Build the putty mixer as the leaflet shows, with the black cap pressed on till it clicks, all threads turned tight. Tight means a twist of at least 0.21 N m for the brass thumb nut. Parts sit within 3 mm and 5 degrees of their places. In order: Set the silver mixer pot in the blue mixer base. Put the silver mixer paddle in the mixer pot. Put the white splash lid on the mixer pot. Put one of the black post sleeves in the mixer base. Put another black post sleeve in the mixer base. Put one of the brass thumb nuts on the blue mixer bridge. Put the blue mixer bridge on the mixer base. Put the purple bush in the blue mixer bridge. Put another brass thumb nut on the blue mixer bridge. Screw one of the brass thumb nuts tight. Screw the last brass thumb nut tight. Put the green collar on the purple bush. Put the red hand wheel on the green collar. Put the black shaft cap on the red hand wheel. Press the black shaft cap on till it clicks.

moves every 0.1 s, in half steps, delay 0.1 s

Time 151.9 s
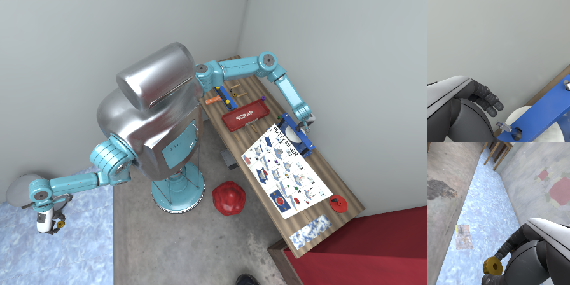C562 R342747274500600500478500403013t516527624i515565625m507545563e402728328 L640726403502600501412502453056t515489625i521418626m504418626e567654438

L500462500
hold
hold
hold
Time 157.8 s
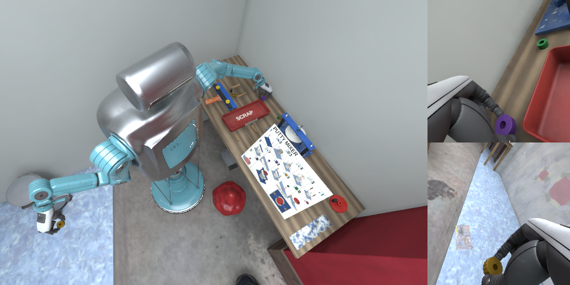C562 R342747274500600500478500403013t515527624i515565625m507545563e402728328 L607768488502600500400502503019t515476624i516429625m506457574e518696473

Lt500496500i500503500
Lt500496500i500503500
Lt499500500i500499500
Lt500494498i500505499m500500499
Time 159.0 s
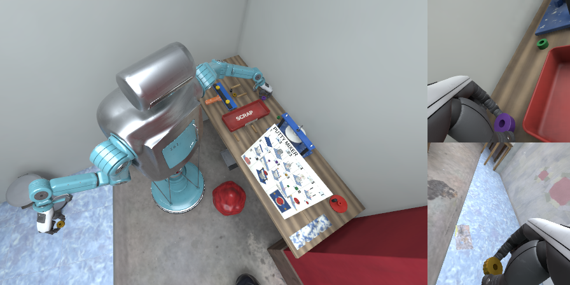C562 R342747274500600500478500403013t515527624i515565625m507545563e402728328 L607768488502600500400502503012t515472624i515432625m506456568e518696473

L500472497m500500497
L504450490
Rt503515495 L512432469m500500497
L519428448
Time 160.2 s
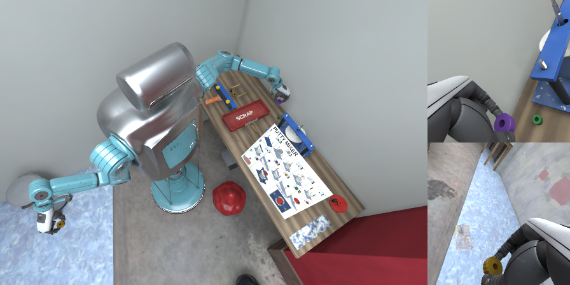C562 R343747275500600501478500403013t516527624i515565625m507545563e402728328 L620736453502600500400502503013t515472624i515433625m506456563e525684477

L533446413e571410490
L533448410e571398482
L534452409e576402466
L534458406
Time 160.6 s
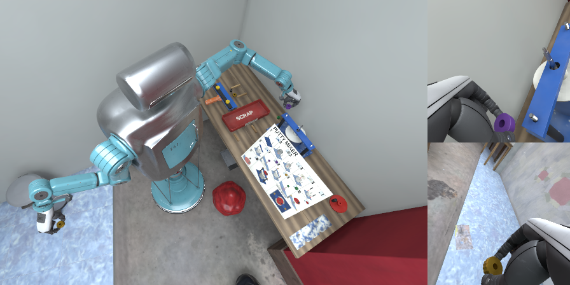C562 R342747275500600500478500403013t516527624i515565625m507545563e402728328 L627725435502600500400502503013t515472624i515433625m506456563e538668474

L536462404
Re500500500 L536464404e562450435
L536468407e556470435
Re497502500 L530482416e546488439
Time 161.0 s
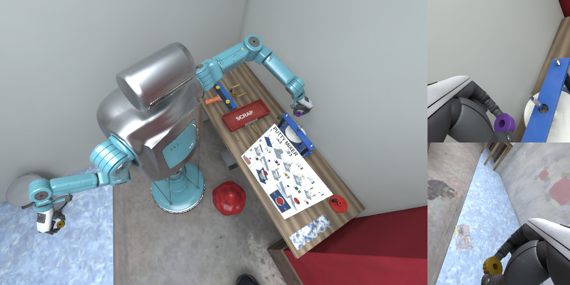C562 R342747274500600501478501403013t516527624i515565625m507545563e402728328 L634717415501600500400501503013t515472624i515433625m506455563e552652463

L525492434
L515504455
Rt501515496 L507506479
L503502494
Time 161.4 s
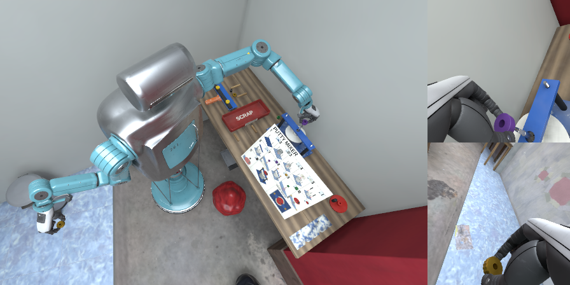C562 R342747274500600501478500403013t516527624i515565625m507545563e402728328 L639716403501600500400501503013t515472624i515433625m506455563e560650452

hold
hold
L500500500
L501504501
L503508503
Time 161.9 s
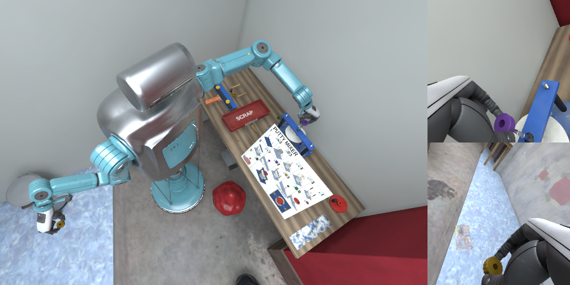C562 R342747274500600500478500403013t516527624i515565625m507545563e402728328 L639716403502600500400502503013t515472624i515433625m506455563e561650451

L503510503
Re500498500 L501510501e501512499
L500512500e500512500
L500512500
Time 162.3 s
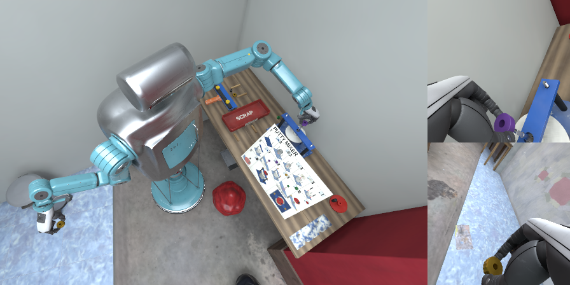C562 R342747274500600500478500403013t516527624i515565625m507545563e402728328 L639718403502600500400502503013t515472624i515433625m506455563e561651451

L500512500
L500512500
L500512500
L500512500
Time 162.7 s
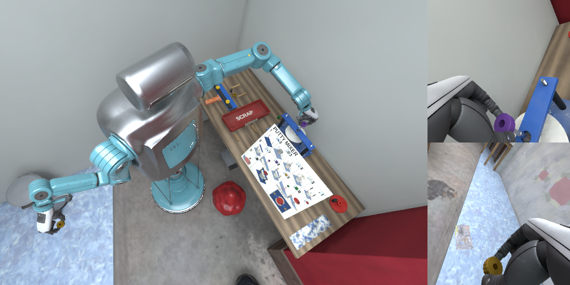C562 R342747274500600500478500403013t516527624i515565625m507545563e402728328 L639720403502600500400502503013t515472624i515433625m506455563e561652451

L500512500
L500512500
L500512500
L500512500
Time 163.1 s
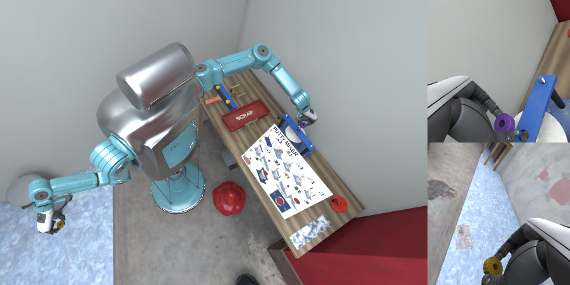C562 R342747274500600500478500403013t516527624i515565625m507545563e402728328 L639723403502600500400502503013t515472624i515433625m506455563e561653450

L500512500
L500510500
L500510500t500486496i503514496
L500512500
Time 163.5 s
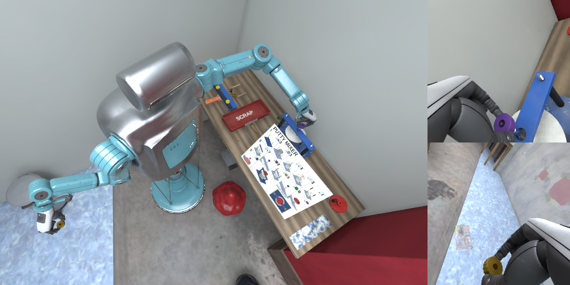C562 R342747274500600500478500403013t516527624i515565625m507545563e402728328 L639725403502600500400502503013t515472624i515432625m506455563e562653450

L500512500
L500512500
L500510500
L500512500
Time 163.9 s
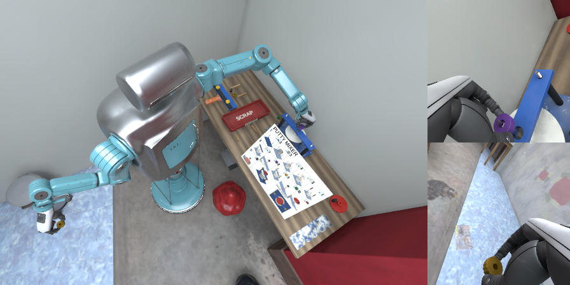C562 R342747274500600500478500403013t516527624i515565625m507545563e402728328 L639727403502600500400502503013t513471624i516432625m506455563e562654449

L500512500
L500512500t503486496
L500512500
L499512499
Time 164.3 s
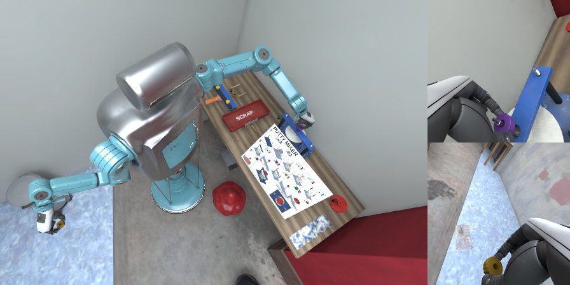C562 R342747274500600500478500403013t516527624i515565625m507545563e402728328 L639730403502600500400502503013t513471624i516432625m506455563e562655448

L499510499
L500510500
L500512500
L500512500
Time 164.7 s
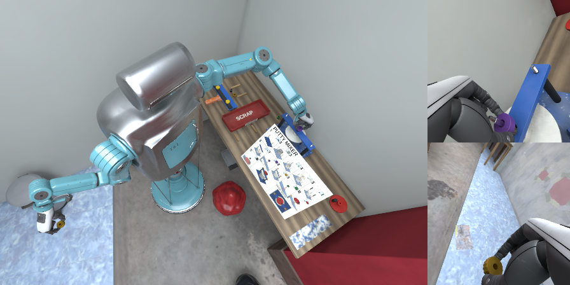C562 R342747274500600500478500403013t516527624i515565625m507545563e402728328 L639732403502600500400502503013t514471624i516432625m506455563e563656448

L500512500t504486496
L500512500
L500514500
L500500500
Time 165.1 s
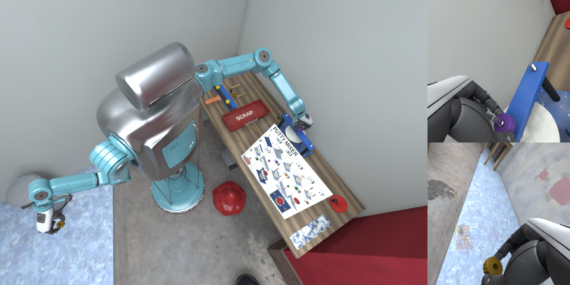C562 R342747274500600500478500403013t516527624i515565625m507545563e402728328 L639734403502600500400502503013t515472624i516433625m506455563e563656447

hold
hold
hold
Rt500515496
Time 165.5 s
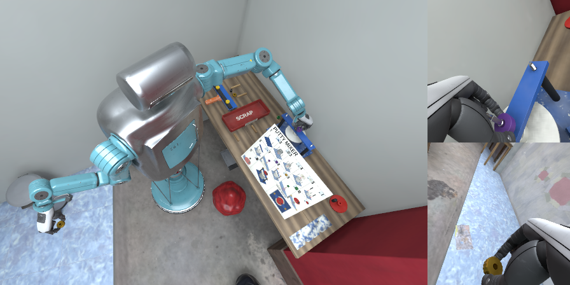C562 R343747275500600500478500403013t516527624i515565625m507545563e402728328 L639734403502600500400502503013t515472624i516433625m506455563e563656447

hold
Lt501489498i500509498
Lt500497499i500503499
Lt500501500i500499500
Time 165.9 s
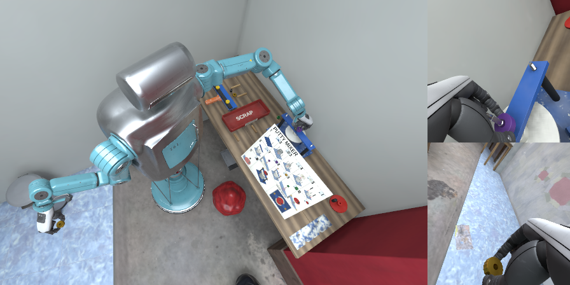C562 R342747275500600500478500403013t514527624i515565625m507545563e402728328 L639734403502600500400502503013t515472624i516433625m506455563e563656447

Lt501501500i501499500
Lt501502500i501498500
Lt500502500i500498500
Lt500503500i500497500
Li500498500
Li500501500
Rt503515496
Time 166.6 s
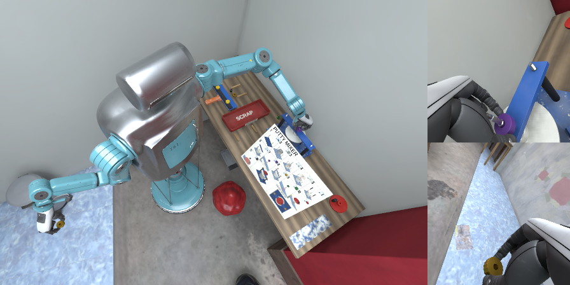C562 R342747274500600500478500403013t514527624i515565625m507545563e402728328 L639734403502600500400502503020t515477624i516428625m506455563e563656447

Li500501500
hold
hold
hold
